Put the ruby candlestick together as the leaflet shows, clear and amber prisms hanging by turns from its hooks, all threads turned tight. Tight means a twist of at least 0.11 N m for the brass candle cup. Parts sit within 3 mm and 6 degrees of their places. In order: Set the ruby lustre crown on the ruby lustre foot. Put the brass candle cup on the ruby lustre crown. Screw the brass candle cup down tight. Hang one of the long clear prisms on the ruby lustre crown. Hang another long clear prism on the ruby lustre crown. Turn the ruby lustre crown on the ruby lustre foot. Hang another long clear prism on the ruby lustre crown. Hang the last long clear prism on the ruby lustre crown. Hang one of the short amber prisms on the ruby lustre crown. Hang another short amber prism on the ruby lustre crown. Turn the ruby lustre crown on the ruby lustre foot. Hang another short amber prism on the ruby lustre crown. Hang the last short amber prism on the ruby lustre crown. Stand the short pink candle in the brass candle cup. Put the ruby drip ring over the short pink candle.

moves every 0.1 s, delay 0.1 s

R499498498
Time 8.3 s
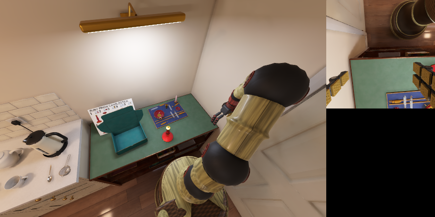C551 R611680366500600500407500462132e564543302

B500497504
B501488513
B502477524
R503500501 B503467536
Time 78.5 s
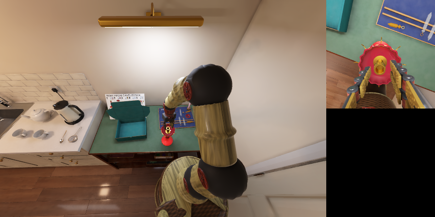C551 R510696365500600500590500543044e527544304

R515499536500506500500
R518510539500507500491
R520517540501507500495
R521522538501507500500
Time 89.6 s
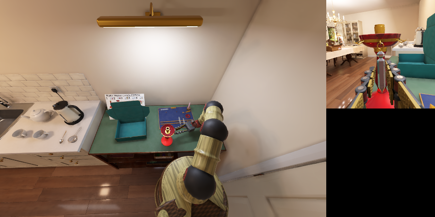C551 R528731369406500466466500594027e578634357

hold
hold
R500498498
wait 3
R503498500
R507498502
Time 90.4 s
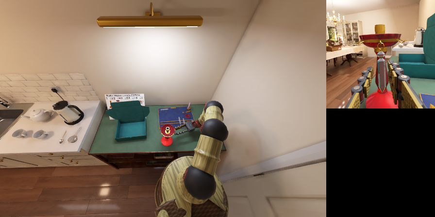C551 R528731369406500466466500594033e578634357

R511499506499499498500
R513500510499498496500
R512501516498496492500
R508503522497493488500
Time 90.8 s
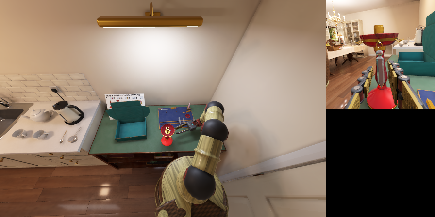C551 R533731372407502464464501593033e579635357

R500505529497491483500
R494507532497490479500
R489506534497490477500
R487507535498491476500
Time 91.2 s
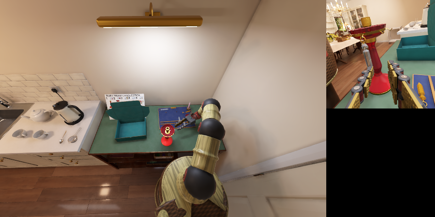C551 R534734384415521453455516588033e573633361

R486507536500493475500
R485506537502494475500
R483506539504496475500
R481507539506497475500
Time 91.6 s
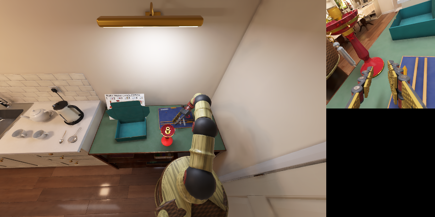C551 R529738400434548443454534582033e559630367

R479507539508498476500
R479507540510499477500
R479507541511500477500
R479507542513501478500
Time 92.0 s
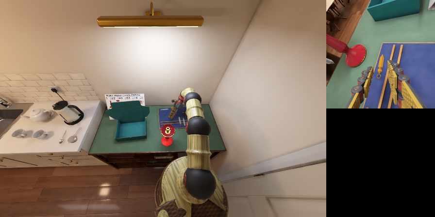C551 R521742418458574447465541584033e544628370

R478508543516503480500
R478508543518504482500
R479507544520504484500
R480507544520504486500
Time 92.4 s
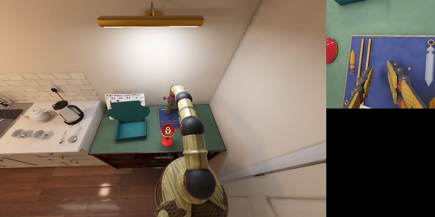C551 R512745437482592465480531593033e530628370

R482507540519504489500
R485506534518503492500
R490504523514502495500
R494502514509502497500
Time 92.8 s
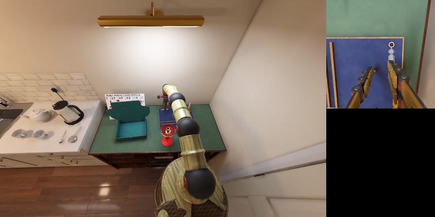C551 R505749456497600491488508599033e521629369

R498500506505501498500
hold
hold
hold
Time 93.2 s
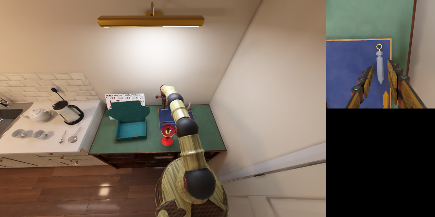C551 R503750460500600500490500600033e519629369

hold
hold
R501498497
hold
hold
